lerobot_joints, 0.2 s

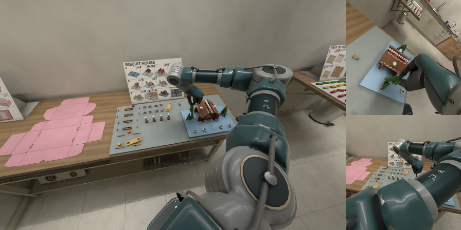R joints 98 80 -106 107 70 -115 148, 385 -474 178, 0 -1 -100, -56 -83 1, 0, tips 15 35 125, 16 53 126, 6 44 66, -10 42 58, -22 41 53. Torso joints 712. Base. Head -43 49. Camera 110 -59 631, 48 -45 -75, -68 -73 0
{"j1.pos": 98.1, "j2.pos": 80.1, "j3.pos": -105.6, "j4.pos": 106.7, "j5.pos": 69.7, "j6.pos": -114.6, "j7.pos": 147.6, "grip.pos": 0, "thumb_x.pos": 15.2, "thumb_y.pos": 35.3, "thumb_z.pos": 124.7, "index_x.pos": 16.4, "index_y.pos": 52.9, "index_z.pos": 125.8, "middle_x.pos": 6.4, "middle_y.pos": 43.9, "middle_z.pos": 65.8, "ring_x.pos": -9.7, "ring_y.pos": 41.7, "ring_z.pos": 58.5, "little_x.pos": -21.7, "little_y.pos": 41.3, "little_z.pos": 52.9, "t1.pos": 712.1, "forward.pos": 0.0, "left.pos": 0.0, "turn_left.pos": 0.0, "pan.pos": -42.9, "tilt.pos": 48.7}

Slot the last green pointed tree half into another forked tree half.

{"j1.pos": 97.3, "j2.pos": 80.0, "j3.pos": -105.7, "j4.pos": 106.3, "j5.pos": 69.9, "j6.pos": -113.7, "j7.pos": 147.9, "grip.pos": 0, "thumb_x.pos": 16.0, "thumb_y.pos": 42.2, "thumb_z.pos": 122.3, "index_x.pos": 17.5, "index_y.pos": 44.5, "index_z.pos": 123.3, "middle_x.pos": 6.4, "middle_y.pos": 43.9, "middle_z.pos": 66.2, "ring_x.pos": -9.9, "ring_y.pos": 41.2, "ring_z.pos": 59.1, "little_x.pos": -21.4, "little_y.pos": 41.3, "little_z.pos": 52.8, "t1.pos": 712.1, "forward.pos": 0.0, "left.pos": 0.0, "turn_left.pos": 0.0, "pan.pos": -42.9, "tilt.pos": 48.7}
